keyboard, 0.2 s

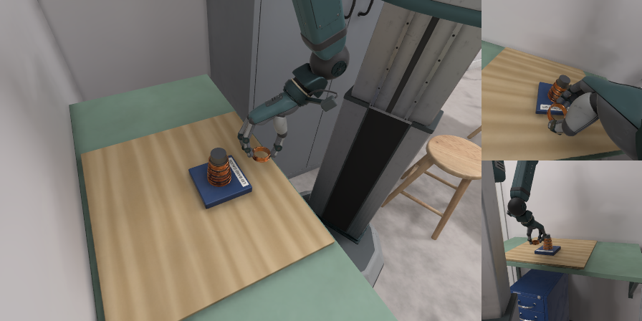R 60 456 456, -5 95 -30, -100 -4 3, 37, tips 15 21 124, 22 73 125, 4 73 125. Base. Camera 560, 2 73 68, 100 -2 0

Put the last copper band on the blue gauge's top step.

> a26 r23 s5 x15
